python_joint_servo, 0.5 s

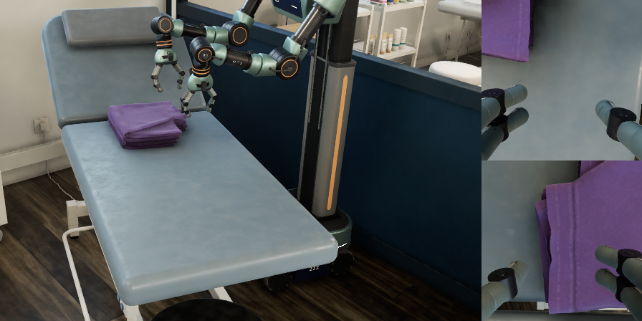R joints 28 -7 78 9 -106 5, 549 -122 151, -4 26 -96, 100 1 -4, 59, tips 0 -39 146, 12 37 147, -12 38 146. L joints 25 -5 83 8 -110 5, 533 153 153, -5 -21 -98, -100 1 5, 60, tips 0 39 145, 12 -38 147, -12 -38 147. Torso joints 753. Base. Camera 1258 2008 913, -39 -81 -43, -91 41 5
right.servo_j([0.481, -0.131, 1.354, 0.157, -1.858, 0.095])
right.gripper.move(0.059)
right.move_thumb(0.000, -0.039, 0.146)
right.move_index(0.012, 0.037, 0.147)
right.move_middle(-0.012, 0.038, 0.146)
left.servo_j([0.436, -0.093, 1.446, 0.135, -1.918, 0.080])
left.gripper.move(0.060)
left.move_thumb(0.000, 0.039, 0.145)
left.move_index(0.012, -0.038, 0.147)
left.move_middle(-0.012, -0.038, 0.147)
torso.move(0.753)
base.move(0.000, 0.000, 0.000)

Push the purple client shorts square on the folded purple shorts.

right.servo_j([0.512, -0.116, 1.391, 0.192, -1.917, 0.111])
right.gripper.move(0.060)
right.move_index(0.012, 0.038, 0.147)
left.gripper.move(0.061)
left.move_index(0.012, -0.039, 0.147)
left.move_middle(-0.012, -0.039, 0.148)
